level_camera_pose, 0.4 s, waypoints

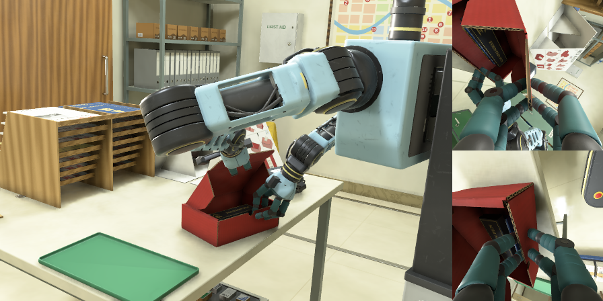R 122 458 1168, -48 87 11, 51 38 -77, 0, tips 18 -7 130, 19 6 130, -19 7 130, -19 -7 131. L 45 301 1137, 17 49 86, -37 -77 52, 0, tips 19 10 129, 19 -3 130, -19 -1 129, -19 12 130. Base. Camera 516, 1 23 97, 100 -5 0
R530615542452587511551538423000t500500500i500500500m500500500r500500500 L511575534517549586463423552000t500500500i500500500m500500500r500500500 B500500500

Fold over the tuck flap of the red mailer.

Rt500519489i500474483m500473483r500529480 L513579533509534593486407535000t500484491i500527482m500523483r500472483
